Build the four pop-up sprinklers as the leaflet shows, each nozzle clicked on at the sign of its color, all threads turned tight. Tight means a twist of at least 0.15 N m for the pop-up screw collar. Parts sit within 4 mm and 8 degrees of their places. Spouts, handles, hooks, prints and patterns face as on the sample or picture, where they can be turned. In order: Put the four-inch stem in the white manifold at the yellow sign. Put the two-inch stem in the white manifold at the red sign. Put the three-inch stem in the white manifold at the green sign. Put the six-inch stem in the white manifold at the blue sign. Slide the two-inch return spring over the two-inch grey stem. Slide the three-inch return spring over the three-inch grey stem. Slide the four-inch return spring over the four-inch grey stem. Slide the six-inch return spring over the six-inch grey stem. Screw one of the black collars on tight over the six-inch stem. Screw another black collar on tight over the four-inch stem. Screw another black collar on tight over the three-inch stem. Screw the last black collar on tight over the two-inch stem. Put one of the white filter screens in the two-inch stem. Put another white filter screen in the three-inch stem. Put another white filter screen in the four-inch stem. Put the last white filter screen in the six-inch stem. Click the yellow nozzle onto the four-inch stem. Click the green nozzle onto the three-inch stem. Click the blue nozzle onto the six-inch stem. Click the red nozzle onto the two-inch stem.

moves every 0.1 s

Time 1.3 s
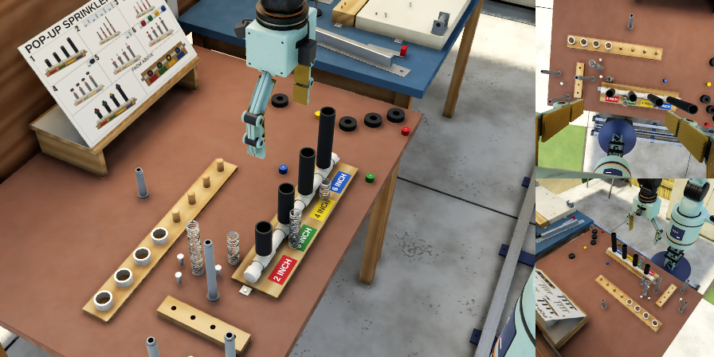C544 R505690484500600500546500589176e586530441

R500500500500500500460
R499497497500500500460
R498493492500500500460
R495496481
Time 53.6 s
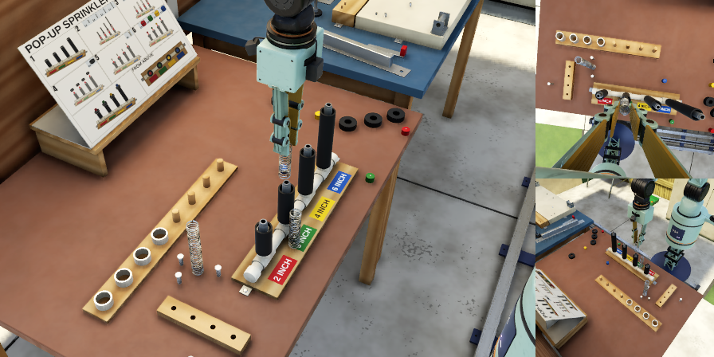C544 R509704491499600500546501589026e580535449

R502515501
R501509500
R500503500
hold
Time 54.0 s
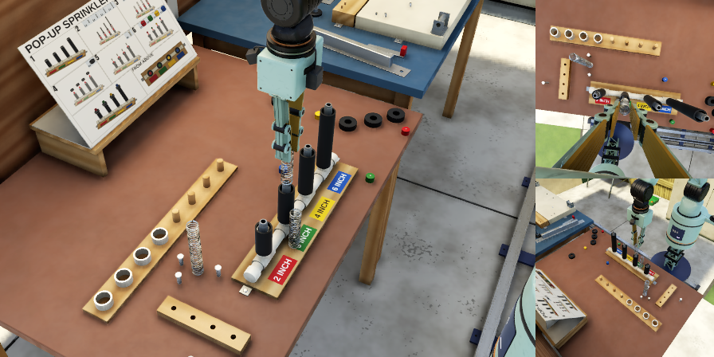C544 R510709492500600500546500589026e578536451

hold
hold
R500502500
R500504500
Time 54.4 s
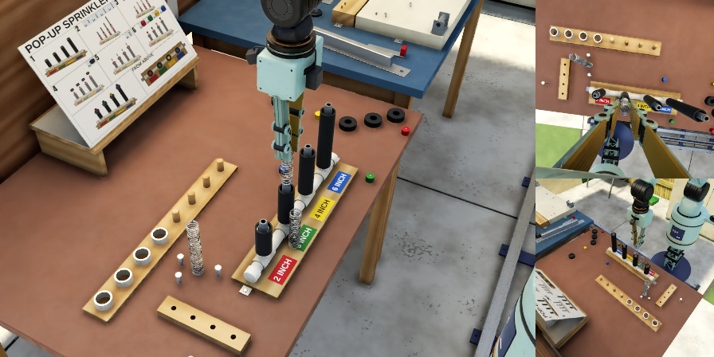C544 R510709492500600500546500589026e577537451

R500505500
R500505500
R500505500
R500505500
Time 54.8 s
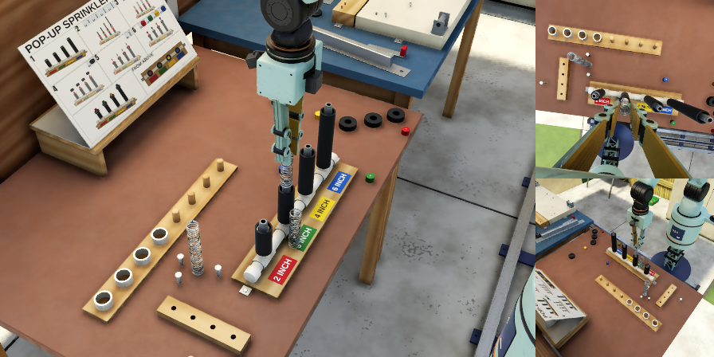C544 R510711492500600500546500589026e576537451

hold
hold
hold
R500500500
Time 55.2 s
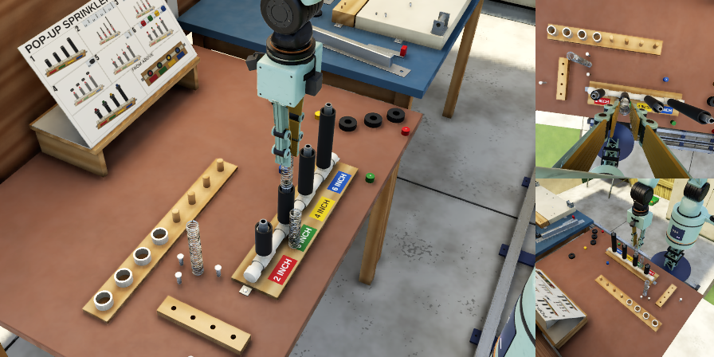C544 R510712492500600500546500589026e576538452

R500501500
R500505500
R500511500
R500517500
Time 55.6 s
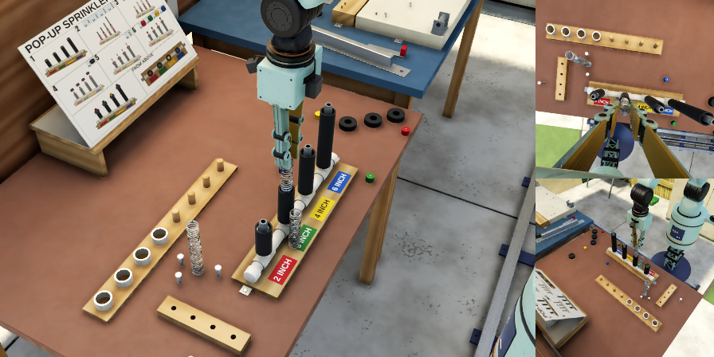C544 R510714492500600500546500589026e574539453

R500521500
R500527500
R501531500
R501529500
